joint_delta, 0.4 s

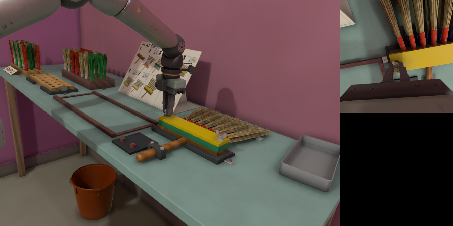R joints -15 55 25 67 -23 63 9, 619 310 78, 0 0 -100, 53 -85 0, 14. Torso joints 534. Camera 513 -521 373, 13 93 -34, 99 -11 8

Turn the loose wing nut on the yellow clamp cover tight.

R447485396500596484928486
